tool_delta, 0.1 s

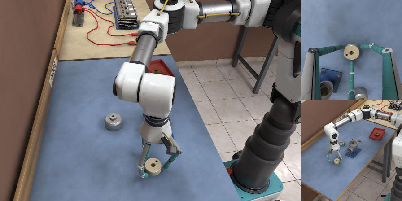R 31 627 417, 0 100 0, -100 0 5, 64, tips 0 -38 199, 33 19 199, -33 19 199. Camera 647, 3 66 75, 100 -4 0

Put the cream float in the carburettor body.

R500500503500500500501t500501500i499500500m500500500
